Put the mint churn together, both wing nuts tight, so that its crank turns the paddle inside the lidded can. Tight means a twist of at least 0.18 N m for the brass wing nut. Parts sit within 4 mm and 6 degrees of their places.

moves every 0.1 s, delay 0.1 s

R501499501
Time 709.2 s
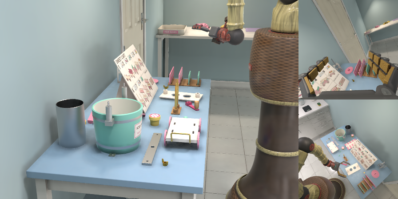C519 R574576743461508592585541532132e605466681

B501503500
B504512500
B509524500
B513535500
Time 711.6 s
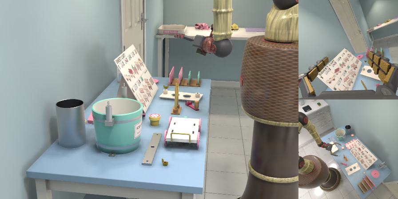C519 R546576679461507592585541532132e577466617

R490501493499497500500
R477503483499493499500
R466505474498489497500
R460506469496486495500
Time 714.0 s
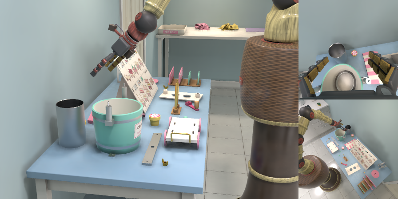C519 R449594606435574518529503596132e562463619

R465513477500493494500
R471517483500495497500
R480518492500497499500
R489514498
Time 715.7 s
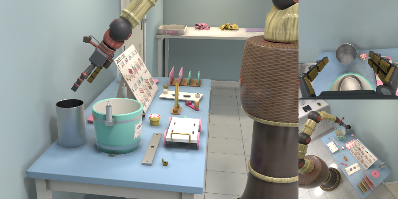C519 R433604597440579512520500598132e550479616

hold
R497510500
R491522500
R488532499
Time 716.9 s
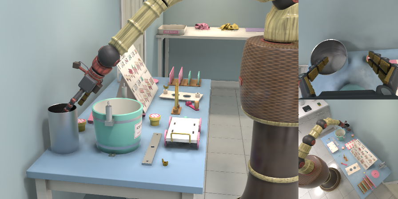C519 R421630597440579512520500598132e542507616

hold
hold
R509485500
R514472499
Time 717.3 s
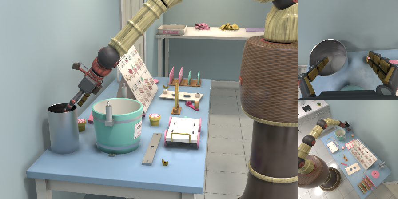C519 R421630597440579512520500598132e542509616

R517460497
R517463495500499500500
R508475484500497500500
R497489474500496500500
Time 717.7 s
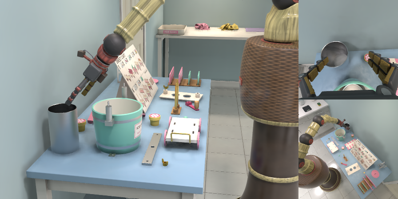C519 R427616595439579511519501598132e545494615

R491501471501496499500
R488507476500496500500
R487517487
R487526499
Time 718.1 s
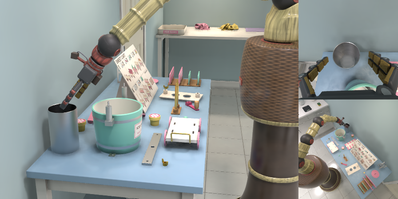C519 R422618583440579508513500599132e545500611

R489528504500500500500
R491523504
R494514502
R498509502
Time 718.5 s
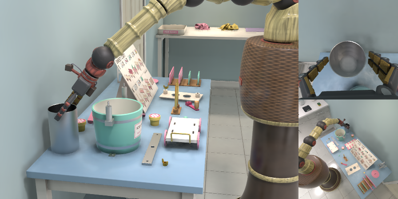C519 R416629584440580508513500599132e543516611

hold
R502499502
hold
hold
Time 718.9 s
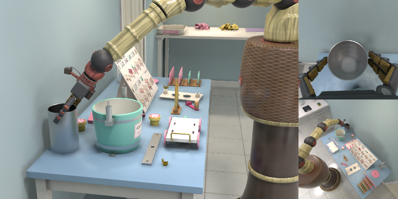C519 R415631584440579508513500599132e542520611

R503498502500500501460
R503497502500500501460
R503497502500500500460
hold
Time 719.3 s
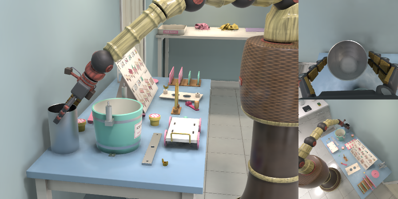C519 R415631584439579508513500599132e542520611

hold
R503497502500500501460
R503497502500500501460
R504498502500500500460
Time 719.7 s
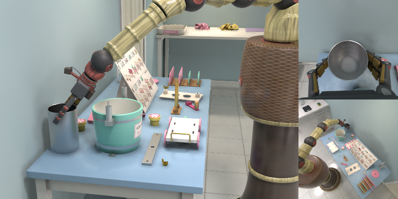C519 R415631584439579508513500599109e542520611

R503498502500500500490
R503498502500500500490
R503498502500500500490
hold
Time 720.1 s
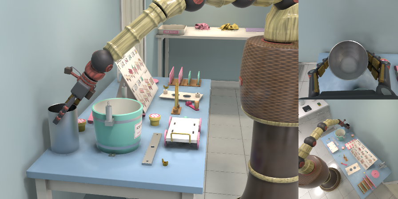C519 R415631584439579508513500599109e542520611

hold
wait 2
R503483502
R504467502
R504447502
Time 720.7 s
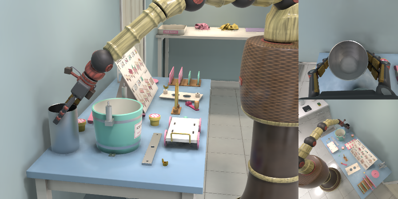C519 R416631584440579508513500599109e542519611

R509437502
R512434502500501500500
R513435502
R515439503500501500500
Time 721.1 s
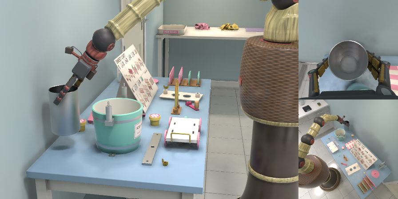C519 R418609584439579508513500599109e545497612

R517441503
R524445504
R532451505
R543466507
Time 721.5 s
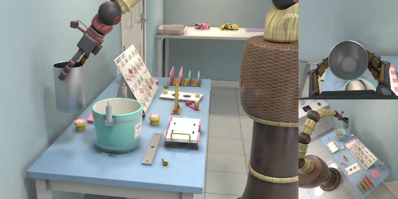C519 R425587586439579508513500599109e552476614

R552480508
R557491509
R557493509
R557494509500500500500
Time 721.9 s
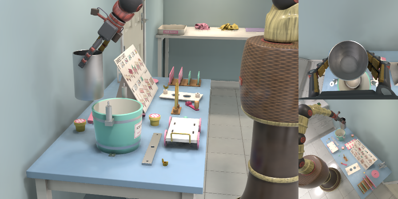C519 R445578588439579508513500599109e564457616

R554497509
R542506508
R528519505
R513537502500499500500
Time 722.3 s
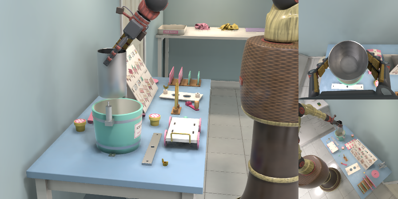C519 R466578591439579508513500599109e575447618

R504548500500499500500
R501554501
R501551501
R503544501
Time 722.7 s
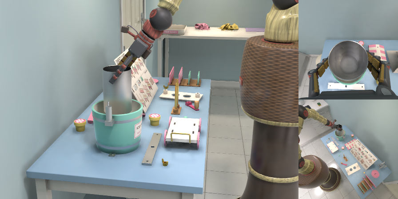C519 R468597591439579508513500599109e569459614

R504535501
R503524501
R502517501
R501507501
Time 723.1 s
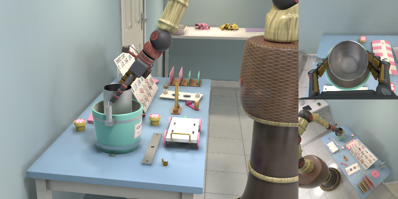C519 R469614592439579508513500599109e565471612

hold
hold
hold
R502505501
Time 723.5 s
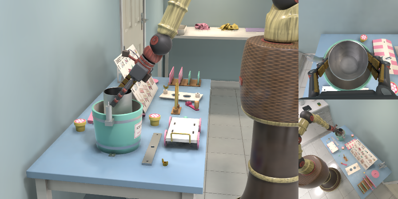C519 R469617591439579508512500599109e564473612

R502514501
R502520501
R501517500
R502513501
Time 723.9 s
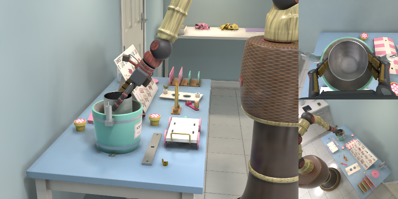C519 R469622591439579508513500599109e563478611

R503509502
R502505502
R502503502
R502500501
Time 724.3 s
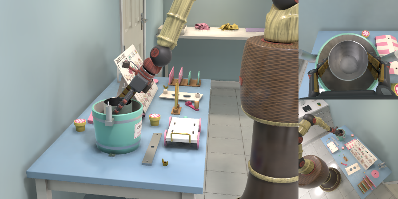C519 R469628591439579508512500599109e561483611

R503500501
hold
hold
R502501502500500500513
hold
